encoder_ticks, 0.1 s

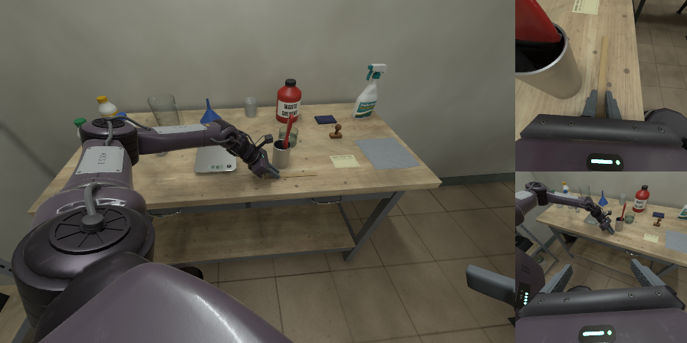R joints 81 72 -31 139 -66 34 -71, 347 -81 399, 25 76 -60, 95 -30 1, 110. L joints 65 70 -86 80 -34 19 -121, 592 356 17, 48 -48 -74, -71 -71 0, 15. Torso joints 782. Camera 117 53 595, 54 45 -71, 64 -77 0
2975,2864,1700,3627,1295,2430,1240,110,2792,2843,1073,2963,1656,2265,671,15,782

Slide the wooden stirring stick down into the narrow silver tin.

2975,2864,1700,3627,1296,2430,1240,110,2801,2849,1077,2971,1645,2263,674,0,782
